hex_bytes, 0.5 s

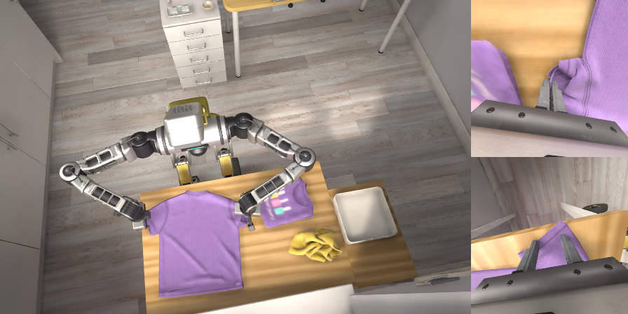R -468 1444 324, 1 100 0, -19 0 98, 44. L -3 1444 350, -1 100 1, -100 -1 7, 3. Base. Camera 1459, -4 91 40, 100 4 0

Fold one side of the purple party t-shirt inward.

8008008008008008009A57AA7E17AC81C819802F25800800800
